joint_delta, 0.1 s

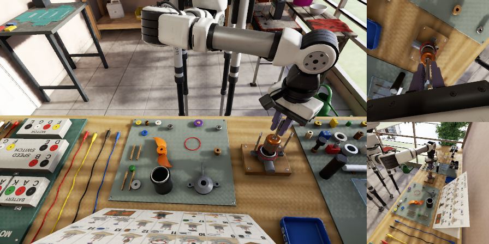R joints 29 107 -88 98 -73 89 -61, 717 187 168, 0 0 -100, -76 -65 0, 15. Torso joints 608. Base. Camera 1071 -28 582, -67 -9 -74, -7 100 -6

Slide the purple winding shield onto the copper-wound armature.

R498530534474534536489500 B500500500
